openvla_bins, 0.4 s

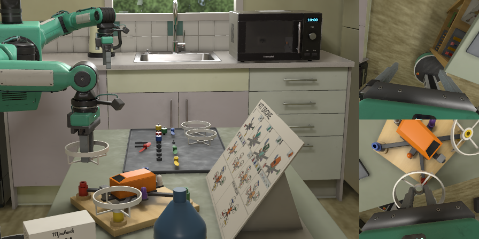R -240 94 1370, 0 97 24, -11 24 -96, 28. L -316 -241 2291, 0 97 24, 25 23 -94, 110. Base. Camera 1341, -1 -97 -24

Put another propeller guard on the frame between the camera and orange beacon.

119 156 124 128 137 130 41 128 128 128 128 128 128 255 128 128 128
